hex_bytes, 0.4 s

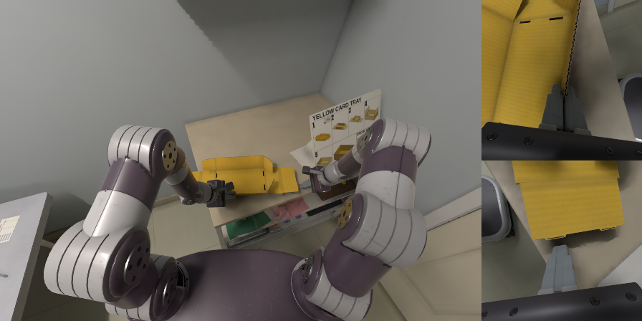R 270 708 418, -34 91 23, -1 -25 97, 0. L -39 686 366, 53 77 36, 3 41 -91, 6. Base. Camera 737, 0 78 62, 100 0 0

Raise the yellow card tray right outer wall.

AAC85D79480CA02803FFF7E581E8297FA7BC818FFF800800800
